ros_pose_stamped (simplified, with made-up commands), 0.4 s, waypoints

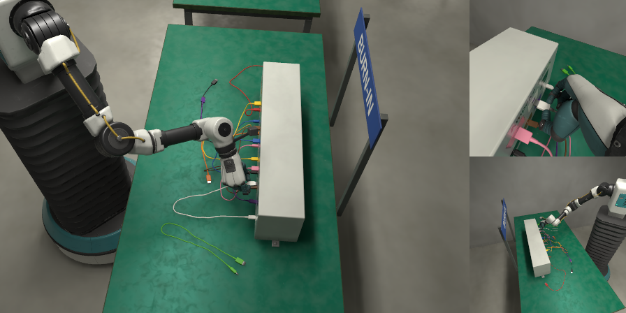R 320 -694 106, 38 -24 -89, -64 -76 -7, 5, tips 18 32 107, 18 58 109, 7 45 62, -10 43 56, -22 42 51. Base. Camera -228 -1219 1344, 39 43 -82, 77 -64 3
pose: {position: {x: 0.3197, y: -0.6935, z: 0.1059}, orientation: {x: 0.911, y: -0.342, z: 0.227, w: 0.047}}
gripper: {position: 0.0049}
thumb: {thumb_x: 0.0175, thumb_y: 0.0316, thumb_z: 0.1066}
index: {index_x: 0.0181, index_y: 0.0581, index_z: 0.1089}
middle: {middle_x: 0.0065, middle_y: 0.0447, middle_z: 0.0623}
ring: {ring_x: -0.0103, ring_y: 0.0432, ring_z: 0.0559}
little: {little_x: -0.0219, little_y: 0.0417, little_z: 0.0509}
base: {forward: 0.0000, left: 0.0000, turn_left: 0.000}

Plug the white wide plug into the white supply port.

pose: {position: {x: 0.3185, y: -0.6957, z: 0.1062}, orientation: {x: 0.906, y: -0.354, z: 0.229, w: 0.044}}
gripper: {position: 0.0000}
thumb: {thumb_x: 0.0166, thumb_y: 0.0347, thumb_z: 0.1037}
index: {index_x: 0.0201, index_y: 0.0482, index_z: 0.1030}
middle: {middle_x: 0.0060, middle_y: 0.0445, middle_z: 0.0630}
ring: {ring_x: -0.0105, ring_y: 0.0435, ring_z: 0.0558}
little: {little_x: -0.0213, little_y: 0.0409, little_z: 0.0512}
base: {forward: 0.0000, left: 0.0001, turn_left: 0.000}
